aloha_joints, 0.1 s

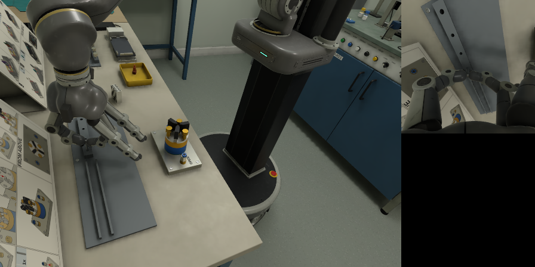R joints 6 62 34 62 -54 76 -140, 755 131 890, 0 0 -100, -82 57 0, 3, tips 0 -15 158, 30 123 158, 0 11 160, -30 120 161. Torso joints 775. Base. Camera 841 601 1357, -51 -55 -66, -81 56 16
[0.109, 1.090, 0.588, 1.089, -0.945, 1.319, -2.441, 0.02, 0.000, -0.015, 0.158, 0.030, 0.123, 0.158, 0.000, 0.011, 0.160, -0.030, 0.120, 0.161, 0.775, 0.000, 0.000, 0.000]

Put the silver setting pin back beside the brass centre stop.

[0.110, 1.076, 0.589, 1.090, -0.943, 1.332, -2.448, 0.00, 0.000, -0.011, 0.155, 0.030, 0.115, 0.164, 0.000, 0.005, 0.155, -0.030, 0.112, 0.167, 0.775, 0.000, 0.000, 0.000]
